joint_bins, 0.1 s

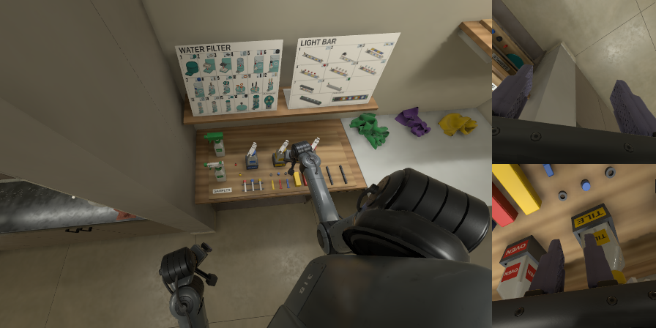R joints -9 -2 45 92 -12 -71 27, 297 -530 1007, 14 -16 -98, 85 52 4, 27. L joints -10 7 -30 120 2 -107 29, 310 91 1148, 0 0 -100, 0 100 0, 94. Torso joints 774. Base. Head -50 65. Camera 199 -47 1886, 28 -33 -90, -77 -64 0

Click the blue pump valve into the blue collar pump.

123 132 115 117 135 146 124 73 128 128 128 128 128 128 128 255 128 128 128 128 128 128
